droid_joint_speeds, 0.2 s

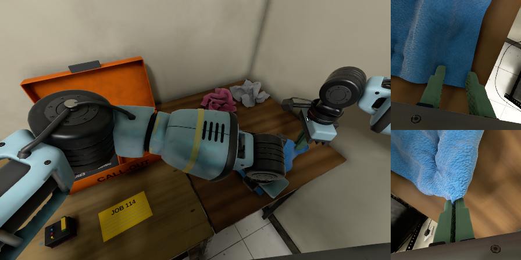R joints 112 65 -93 107 86 -84 -31, 478 -355 875, 0 0 -100, 96 -27 0, 2. L joints 113 -14 -105 86 73 -61 46, 391 -212 833, 17 -29 -94, -86 -50 0, 30. Torso joints 404. Base. Head -6 49. Camera 193 -8 1306, 66 -7 -75, -10 -100 0

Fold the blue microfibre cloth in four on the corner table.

[0.00, 0.00, 0.00, 0.00, 0.00, 0.00, 0.00, 0.97, -0.03, -0.03, -0.01, -0.06, -0.01, 0.02, -0.03, 0.73, 0.000, 0.000, 0.000, 0.00, 0.00, 0.00]
